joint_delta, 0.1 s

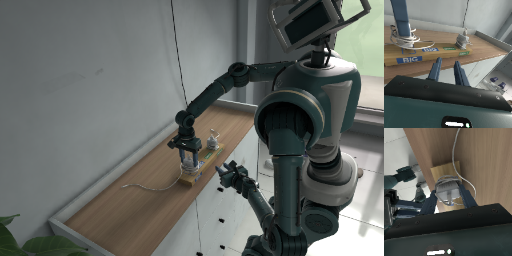R joints 89 -16 -118 56 105 -67 159, 461 125 90, 0 -1 -100, 100 1 0, 53. L joints -18 32 -44 114 -87 -18 -80, 341 55 50, 84 -52 -17, -52 -85 1, 30. Torso joints 401. Base. Camera -104 895 809, 49 -71 -50, -84 -53 -8

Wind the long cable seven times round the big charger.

R497499497503497504505491 L500500500501501500499500
